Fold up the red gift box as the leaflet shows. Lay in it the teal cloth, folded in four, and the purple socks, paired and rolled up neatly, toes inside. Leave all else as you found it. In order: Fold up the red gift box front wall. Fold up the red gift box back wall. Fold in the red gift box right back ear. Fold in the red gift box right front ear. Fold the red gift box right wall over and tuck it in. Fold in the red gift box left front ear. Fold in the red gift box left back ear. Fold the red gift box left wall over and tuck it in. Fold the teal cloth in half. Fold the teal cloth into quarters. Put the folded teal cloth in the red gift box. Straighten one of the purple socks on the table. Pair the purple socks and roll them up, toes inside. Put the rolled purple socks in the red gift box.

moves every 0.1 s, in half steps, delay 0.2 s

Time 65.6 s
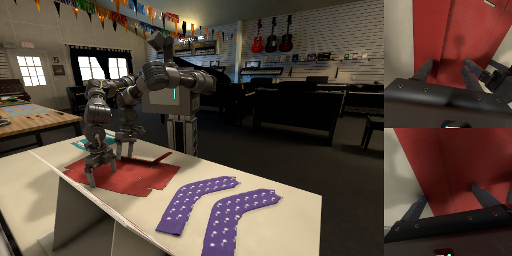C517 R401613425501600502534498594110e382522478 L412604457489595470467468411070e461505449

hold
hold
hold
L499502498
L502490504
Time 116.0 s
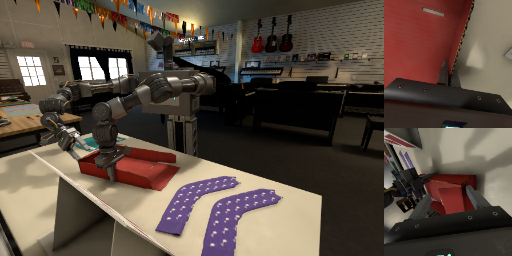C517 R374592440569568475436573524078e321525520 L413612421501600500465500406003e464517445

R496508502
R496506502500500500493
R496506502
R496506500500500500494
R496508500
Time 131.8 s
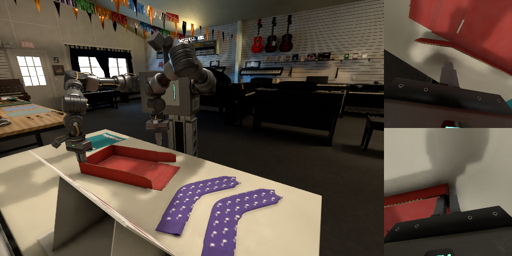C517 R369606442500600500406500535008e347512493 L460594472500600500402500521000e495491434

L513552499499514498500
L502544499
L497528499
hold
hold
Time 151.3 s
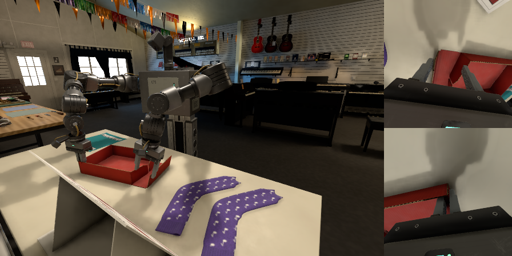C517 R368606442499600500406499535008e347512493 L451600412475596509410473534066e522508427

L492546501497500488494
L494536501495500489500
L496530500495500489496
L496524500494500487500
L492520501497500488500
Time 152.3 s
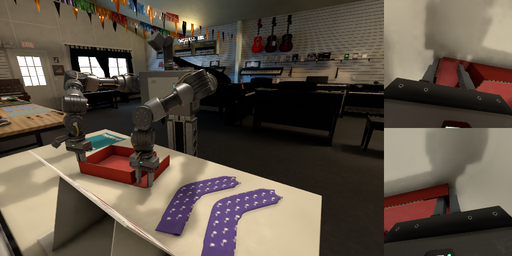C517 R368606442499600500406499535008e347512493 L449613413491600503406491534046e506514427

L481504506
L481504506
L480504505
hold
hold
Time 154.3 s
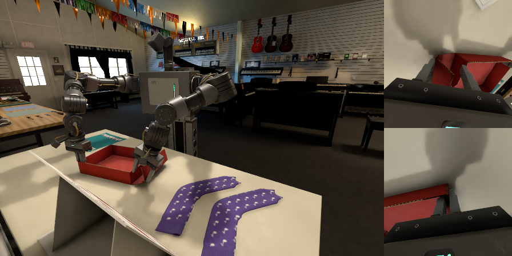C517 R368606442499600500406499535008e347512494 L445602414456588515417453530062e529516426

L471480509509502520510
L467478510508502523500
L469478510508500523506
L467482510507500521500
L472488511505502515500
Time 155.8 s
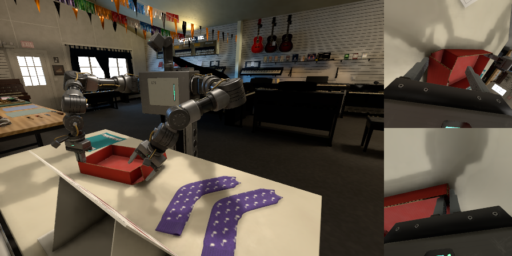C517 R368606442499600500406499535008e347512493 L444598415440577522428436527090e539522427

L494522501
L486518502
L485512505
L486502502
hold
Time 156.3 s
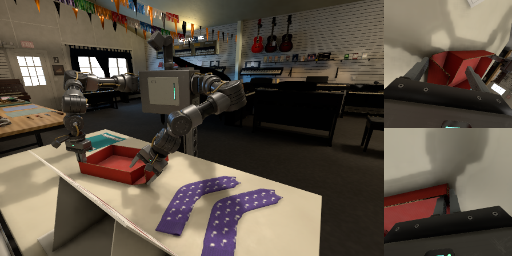C517 R368606442499600500406500535008e347511493 L443602415439576522428435526090e537524427

hold
hold
L494496501500500500503
L492492501500500500506
L486486504
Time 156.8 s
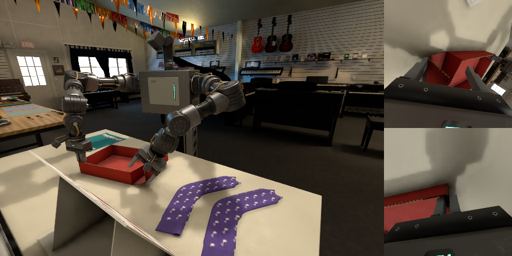C517 R368606442499600500406499535008e347511493 L442602415439577522428436526090e537524427

L484484503500500500506
L480482505
L478482505501500502503
L476482506
L478484505500500500504
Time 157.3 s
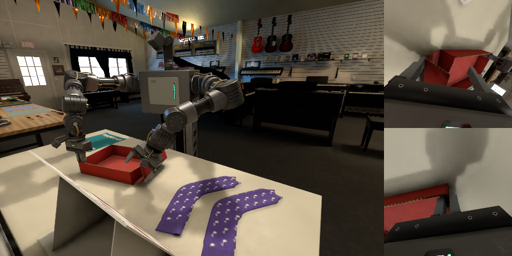C517 R368606442499600500406500535008e347511493 L439598417440577522428436527104e535522427

L478486505
L478486505
L478486505
L476488506
L476490506
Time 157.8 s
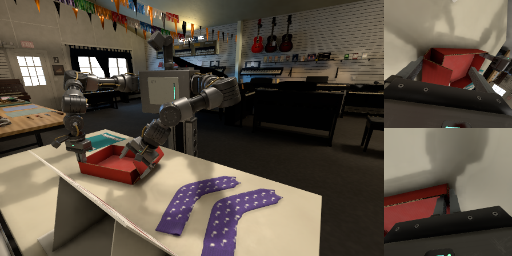C517 R368606442500600500406500535008e347511493 L434594418440577521428436527108e532520426

L476494506
L480496505
L483498506
L485500505
L486500504
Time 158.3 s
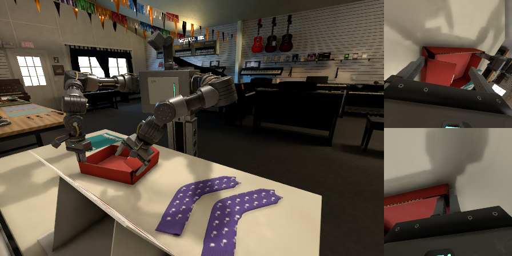C517 R368606442499600500406500535008e347511493 L430592420440577521428436527108e528519426

L489500500
L491502500
hold
L496502500
hold
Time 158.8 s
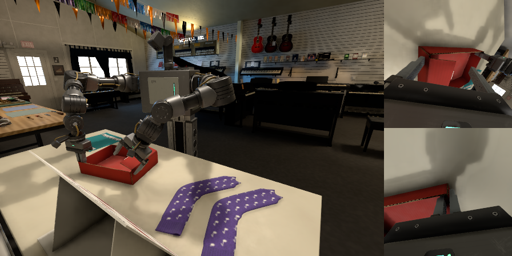C517 R368606442499600500406500535008e347511493 L428592421440577521428436527108e527519426

hold
L501498497503500507497
L505496496506500513500
L508496494507500515493
L510500493507500515487
L509504496505500511500
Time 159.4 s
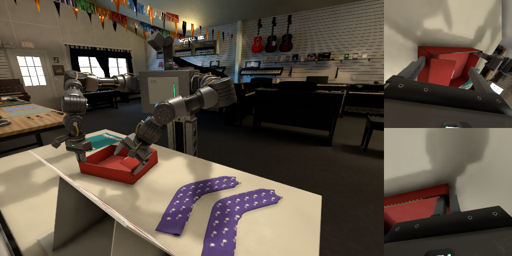C517 R368606442500600499406500535008e347512493 L429591420436574523431432525100e531522426

L507506497503500507492
L505506496
L503508497501500502493
L503508497
L504508498501500502493
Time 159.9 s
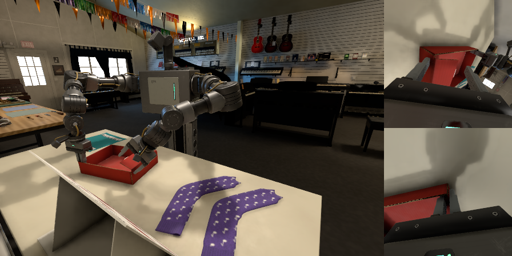C517 R368606442500600500406500535008e347511493 L431592419431568525436427523078e535525427

L505508496
L503508497500500500493
L503508497
L501508497500500500493
L503508497
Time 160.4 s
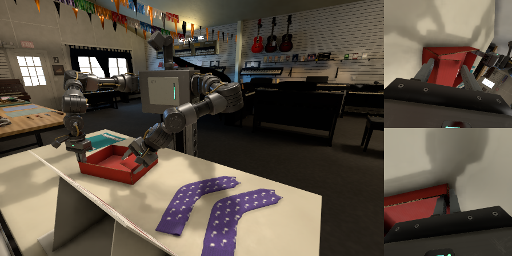C517 R368606442499600500406500535008e347511493 L433593419431568525436427524065e536525427

L501508497499500498493
L501510497498500490500
L496510500494500483500
L494510501490500474500e454458495
L492510501488500468497
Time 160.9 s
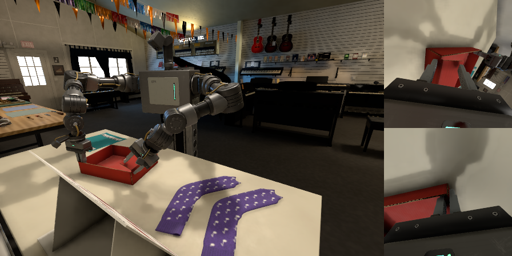C517 R368606442499600500406499535008e347511493 L434595419434571524433430525051e534524427

L494510501488500464500
L493510499489500466500
L493512499487500466500
L496514500488500468497
L496514500489500470500
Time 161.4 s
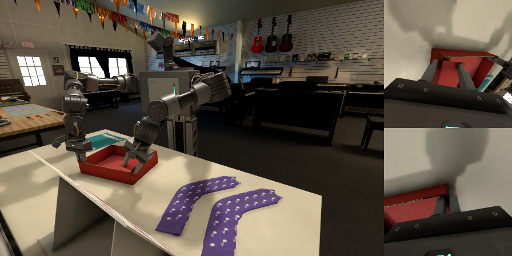C517 R368606442499600500406500535008e347512493 L433597419457589516417454531048e517513426

L496516500489500472500
L496518500492500477500
L497520499494500481495
L499520498494500483500
L497520499493500485496
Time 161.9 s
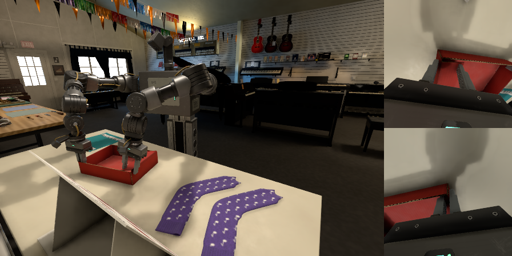C517 R368606442499600500406500535008e347512493 L433600419479598508408478534041e501508429

L497520499494500487500
L497520499496500491500
L497516499499500494500
hold
hold
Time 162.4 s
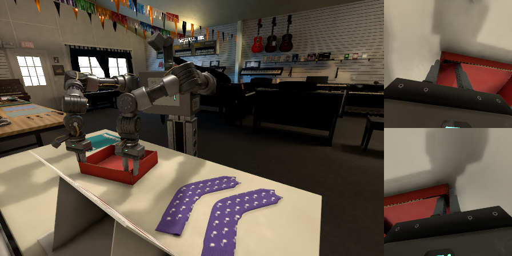C517 R368606442499600499406500535008e347512493 L433603419491600503407491535037e493508431

hold
L499510498500500500496
L501514497500500500490
L501518497499500498500
L497518499498500496494
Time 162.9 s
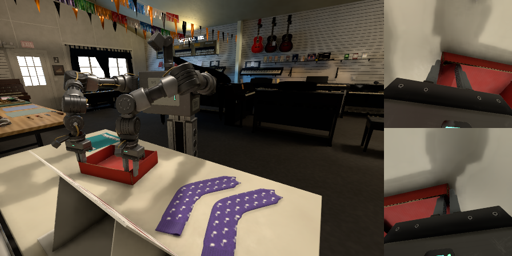C517 R368606442499600500406499535008e347512493 L434604418492600503406492534029e493508431

L499518498498500496500
L499518498499500498494
L501518497
L501520497502500499490
L503520497
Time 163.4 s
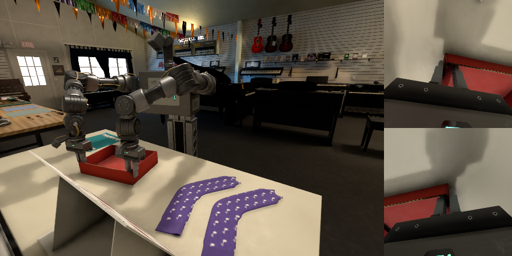C517 R368606442499600499406500535008e347512493 L435605418495600501406495534022e492508432

L503522497501500497491
L505522496498500496491
L505522496498500495491
L505520496
L503520497501500497492
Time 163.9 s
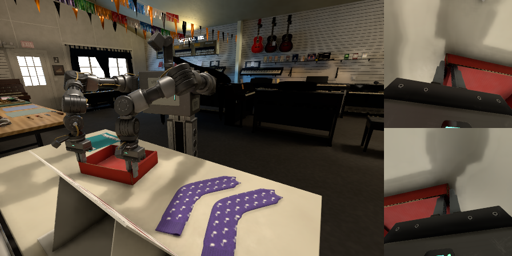C517 R368606442500600499406500535008e347512493 L436605418498600500406499535016e490508432

L503520497501500497492
L503518497499500498493
hold
hold
hold
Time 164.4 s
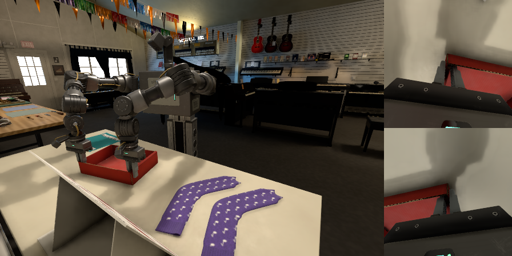C517 R368606442499600499406500535008e347512493 L436605418499600500406499535014e490509432

hold
hold
hold
hold
hold
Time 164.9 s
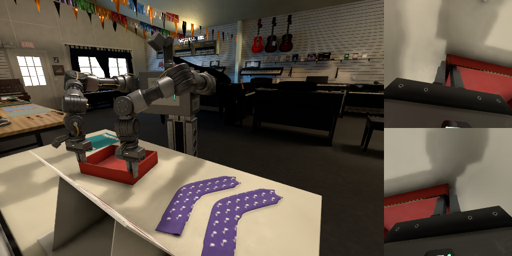C517 R368606442499600499406500535008e347512493 L436606418499600499406499535012e490509432

hold
hold
L499516498502500499490
L499514498
L499512498
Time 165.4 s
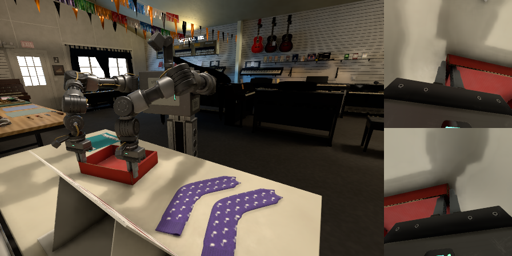C517 R368606442499600499406500535008e347512493 L436606418499600499406499535011e490509432

L499510498
L499506498
L499504498
L499502498
L497500499
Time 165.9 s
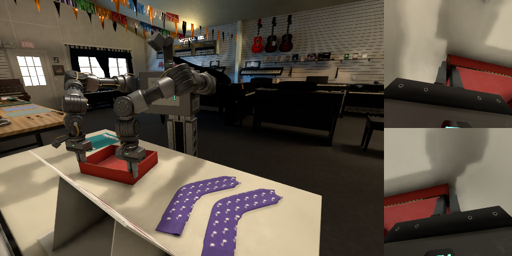C517 R368606442499600499406499535008e347512493 L437606418499600500406499535009e490509432

hold
hold
hold
L497502499
hold
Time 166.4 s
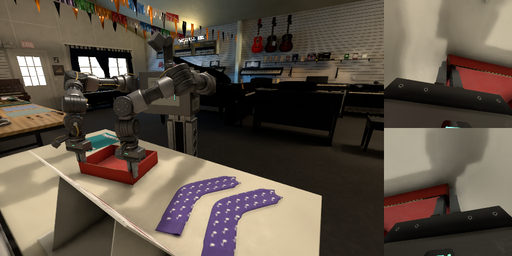C517 R368606442499600500406500535008e347512493 L437606417500600500406500535008e490509432

hold
R503512501501500497521
R502510499
R502508499502500499523
R500496500
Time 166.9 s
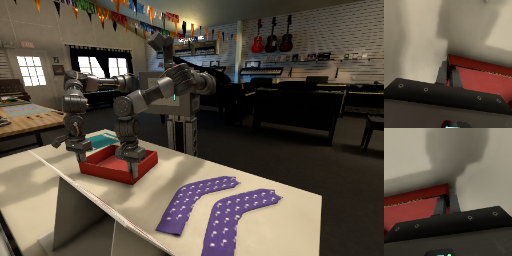C517 R369607442500600500406500535022e347512493 L436606417500600500406500535008e490509432

R501486502
R501474502
R501460502
R504444505499504498500
R510438507500508496495
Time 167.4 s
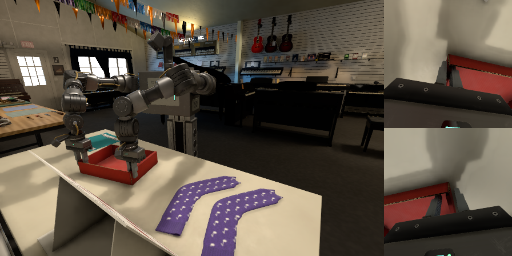C517 R369603442500600500406500535031e347509494 L436606417500600500406500535008e490509432

R517450508501520493500
R526474508501530493492
R536488506500536491500
R544492504502536490497
R554492504501536488500e502496499
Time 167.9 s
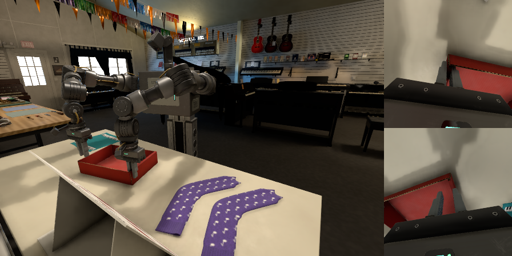C517 R374592444505600499415505552023e345505496 L436606417500600500406500535008e490509432

R561494503500536489497e507488497
R564494502500536489500
R564496502502536490497
R569498502501538488500
R569498502500538489497
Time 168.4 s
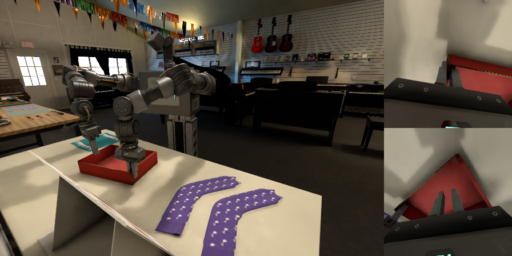C517 R389591444514599497436511576014e346505495 L436606417500600500406500535008e490508432

R567498503501536488500
R565498503503536488500
R565500503505536487500
R568500504505534487497
R572500505507534486500
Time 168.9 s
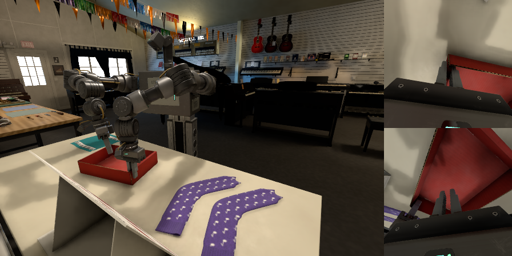C517 R407590445523597493469514594007e349510492 L436606417500600500406500535008e490508432

R574500504509534485500
R576500503509534485500e529518482
R576502503507534486500
R574502504507534486500
R575504506509534485493
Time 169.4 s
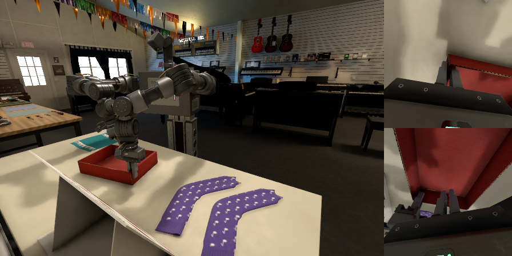C517 R424590446531595491496510599007e355515488 L436606417500600500406500535008e490509432

R571504507507534486500
R569506511507534486500
R562504511507532486500
R551508512506528489500
R537514509502518490500
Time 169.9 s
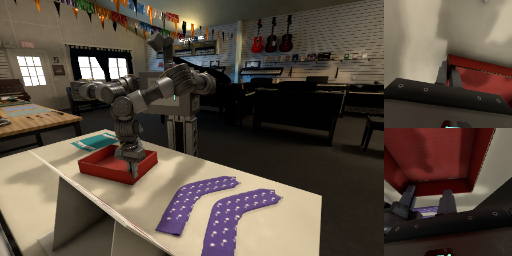C517 R442592448539591487527502596000e361523485 L436606417500600500406500535008e490509432

R524522509501508493500
R511518504
hold
R500500500
hold
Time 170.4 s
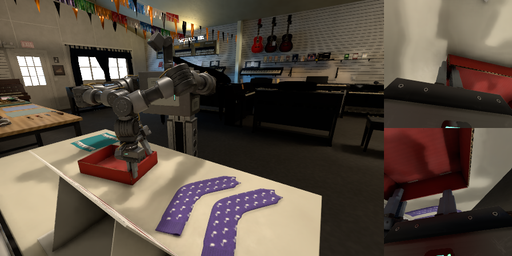C517 R448595449542589485535499594000e363528484 L436606417500600500406500535008e490509432

hold
hold
L500504500500500500507
L500508500
hold
L500508500500500500507
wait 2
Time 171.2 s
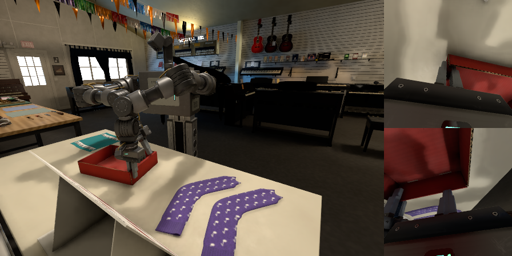C517 R448595450542589485535500594000e363528484 L436606417500600500406500535009e489509432

R499504498
R499508498
R499510498
R502510499
R502512499497500499500
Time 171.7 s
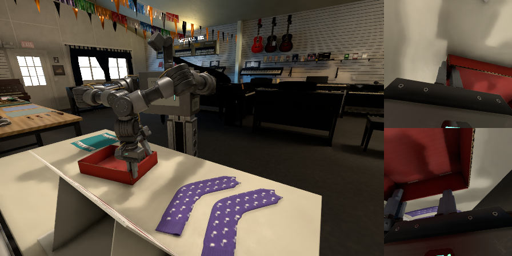C517 R448596449542589485535500594000e363529484 L436606417500600500406500535009e489509432

R502514499
R500518500
R500522500
R500526500
R500530500 L500508500
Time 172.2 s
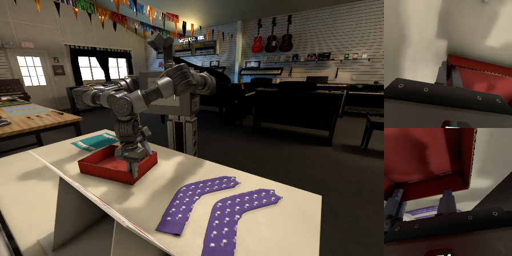C517 R448596449544588483535501594000e362530485 L436606417500600500406500535009e489509432

hold
hold
hold
hold
L500508500502500499509
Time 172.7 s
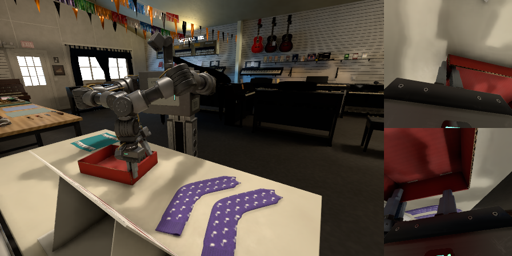C517 R448596449544588482535501594000e361531485 L436606417500600499406500535009e489509432

hold
L500508500
hold
L500506500500500500509
hold
hold
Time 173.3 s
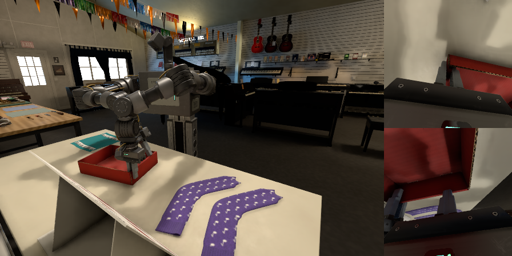C517 R448597449544588483535501594000e361531485 L436607417500600500406500534010e489509432

hold
hold
L501502497
hold
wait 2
R500512500 L499502498500500500521
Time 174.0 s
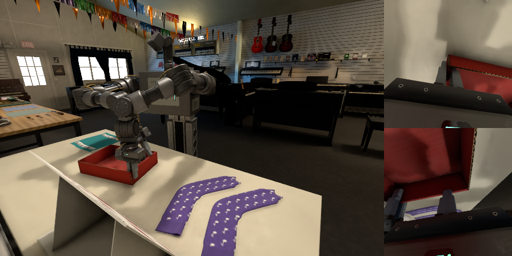C517 R448597449544588483535501594000e361531485 L436607417500600499406500535010e490509432

R498494501502500505510 L500502500502500499531
R490470502504498509508 L500498500
R479446507505496515515 L500490500500500500500
R464440516505492520500 L499472503
R453448523505492522515e503416501 L501458502
R443458524507494521500e492402510 L500442500500494500500
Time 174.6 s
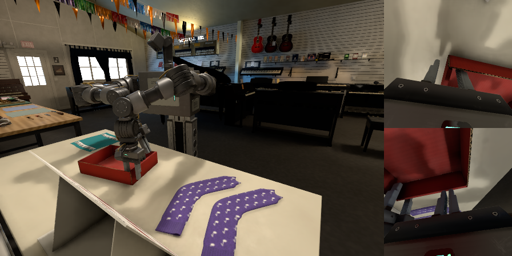C517 R445590450538592486533501594014e363521484 L436606417500600500406500535041e490508432

R436464524506494519506e488410517 L498436501500488500500
R431470527506494517500e479428522 L497444503500476500500
R432476529505494515505e480436524 L501460506500468500503
R429480528505496515500e477446526 L502470505502462499500
R431484527504496514505 L504474505502462499500
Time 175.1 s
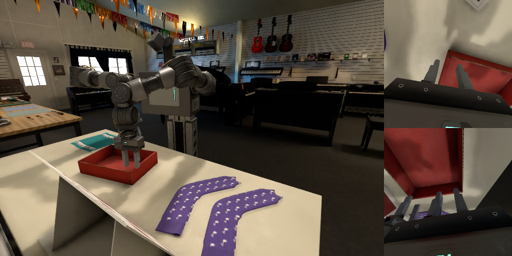C517 R430580457523597492527502596033e359500488 L436592418499600500403500523041e492499433

R431488527504496514500 L505476506500462500500
R431488527504496514504e471468528 L504476509500462500500e512482501
R432490529505496511500e472468530 L506476513500462500500e510480502
R430492530505496511504e471466533 L508478514500462500500e510478502
R430496530503496512500e469472534 L511480515500462500503e513482501
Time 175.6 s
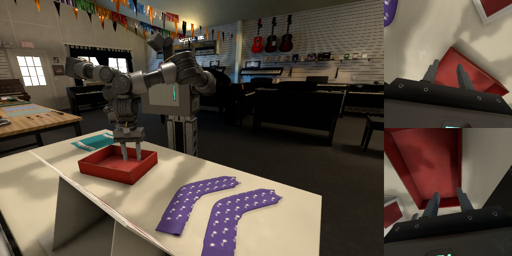C517 R412576463511599496524502597042e351492496 L437585419500600500401500489044e495496433

R431496527502496510503e469478534 L511482515500460500500e514480502
R435498525504498509500e474476534 L512484517502460499500e514484502
R441498525503498507500e481470531 L513484518502462499500e515482504
R454498519501498508500e487476524 L515484519500462500500e518484501
R469498514e490490516 L516486521500462500500e518484501
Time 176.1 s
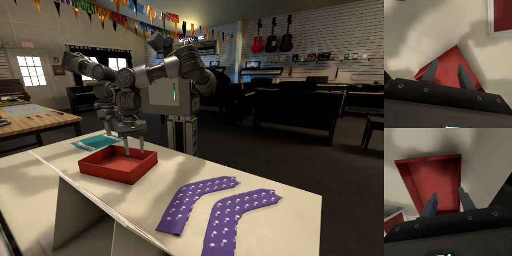C517 R394575470503600499521500598049e344485504 L440580423500600500410500456047e498491434

R484500507 L517488523500462500500e518486501
L517490523500462500500e519482503
L519492527500462500500e520488500
L521492528502462499503e521496497
L521492528503462501500e523498496
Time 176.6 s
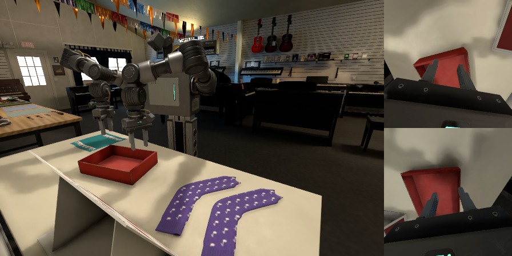C517 R389575473500600499520501598049e342483507 L445577430500600499432499426047e503487434

L524494529501460502500e522490501
L525496530500460500500e522488501
R500500500 L526496532502462499500
L524498533502464499500
L522500529500468500500
